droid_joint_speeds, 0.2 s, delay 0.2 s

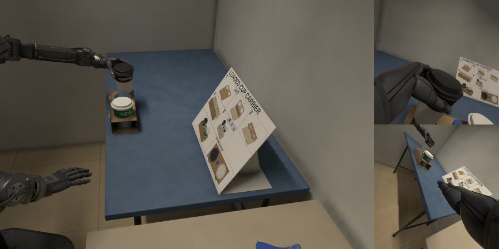R joints 60 57 -88 128 55 -34 11, 390 -60 877, 8 19 -98, 39 90 20, 25, tips 47 87 63, 23 120 81, 4 129 85, -15 122 81, -33 101 74. L joints -56 50 48 86 -18 34 146, 349 599 941, 72 -57 -39, -67 -71 -21, 76, tips 12 4 105, 16 -89 103, 2 -82 106, -10 -81 102, -23 -82 89. Torso joints 719. Base. Camera 792 -604 1550, -10 81 -57, 99 15 4

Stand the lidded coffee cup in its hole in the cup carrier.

[0.00, 0.00, 0.00, 0.00, 0.00, 0.00, 0.00, 0.68, 0.000, 0.000, 0.000, 0.000, 0.000, 0.000, 0.000, 0.000, 0.000, 0.000, 0.000, 0.000, 0.000, 0.000, 0.000, 0.00, 0.00, 0.00, 0.00, 0.00, 0.00, 0.00, 0.23, 0.000, 0.000, 0.000, 0.000, 0.000, 0.000, 0.000, 0.000, 0.000, 0.000, 0.000, 0.000, 0.000, 0.000, 0.000, 0.000, 0.000, 0.000, 0.00]
